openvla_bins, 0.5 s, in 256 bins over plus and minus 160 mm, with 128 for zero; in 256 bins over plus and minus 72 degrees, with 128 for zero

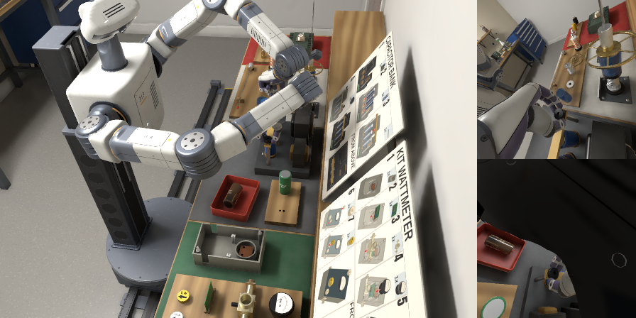R 87 -63 1268, 7 72 69, -86 -31 41, 19, tips 15 28 124, 24 63 126, 6 62 126, -10 40 66, -22 39 59. L 126 -203 1408, 7 72 69, 49 58 -65, 19, tips 15 -30 125, 24 -64 125, 6 -63 126, -10 -40 66, -21 -39 59. Base. Camera 986, -7 -72 -69

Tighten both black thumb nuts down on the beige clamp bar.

128 128 128 133 181 179 3 129 136 125 127 123 127 128 124 126 128 128 124 129 128 124 128 128 129 132 179 178 4 129 122 126 128 131 127 128 132 126 128 128 125 129 128 125 128 128 128
